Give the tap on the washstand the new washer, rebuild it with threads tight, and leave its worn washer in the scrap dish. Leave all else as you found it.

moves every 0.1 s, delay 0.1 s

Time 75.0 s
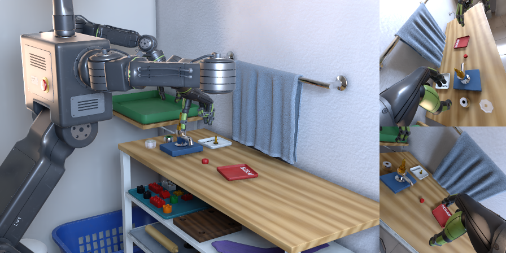C516 R502630700501600501569498573092t515493624i524601625m506601625r490540566l479539560e520573613 L483626775499600500417499556042t515482624i524425626m507425625r490460566l479461560e392569803

R460513537501484499500 L512502474500549500500
R460514538501484499500e510507558 L512502474500549500500
R462517538501484500500 L511502476500546500500
R469521536502486500500 L509502479500540500500e547506479
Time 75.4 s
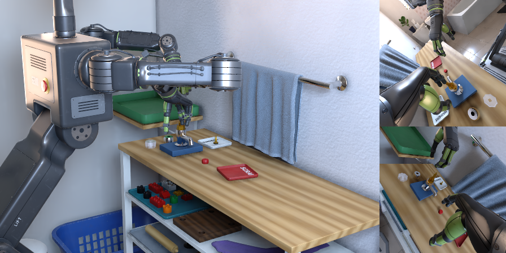C516 R485637717502600503549497587092t515493624i524601625m506601625r490540566l479539560e524577638 L489627765500600500475500597042t515482624i524425626m507425625r490460566l479461560e412575797

R480529532502490500500 L507502482500534500500
R492532526501494499500 L505501485500527500500
R501531519 L504501489500520500500
R505526514501500500500 L502499493501513500500
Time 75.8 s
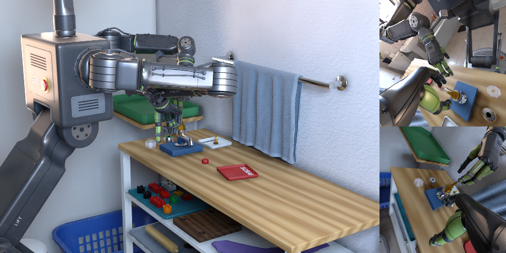C516 R480650729502600504540496592092t515493624i524601625m506601625r490540566l479539560e522586650 L492628758500600499517501599042t515482624i524425626m507425625r490460566l479461560e426577789

R505520509
R503512506501500500500
L499499500500500500500
hold
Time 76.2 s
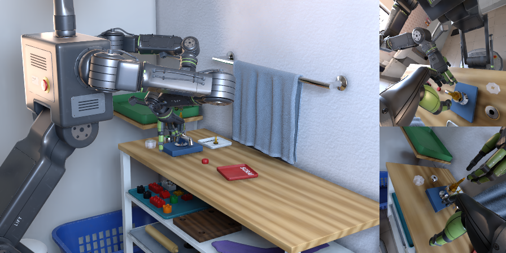C516 R482656732502600505540495592092t515493624i524601625m506601625r490540566l479539560e521590651 L492628758500600500522500598042t515482624i524425626m507425625r490460566l479461560e428577788

hold
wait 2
L500499499
L500499498
hold
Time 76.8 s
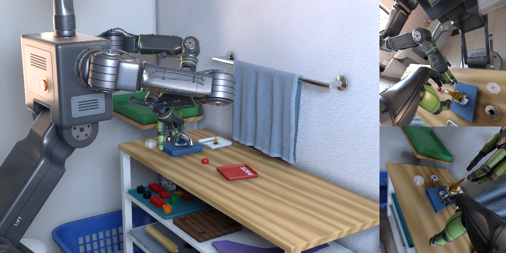C516 R482656732502600505540495592092t515493624i524601625m506601625r490540566l479539560e521590651 L492628757500600500522500598042t515482624i524425626m507425625r490460566l479461560e428577788

hold
hold
R499501502 L498502500
R499503504 L497506499
R498506504 L497509499e501501500
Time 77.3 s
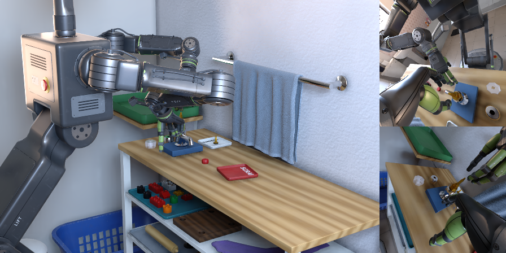C516 R481657733502600505540495592092t515493624i524601625m506601625r490540566l479539560e521591652 L492629757500600500522500598042t515482624i524425626m507425625r490460566l479461560e428578788

R498508503 L498512499
R499510501 L498515499
R499510500 L499519499
R499511499 L499521500
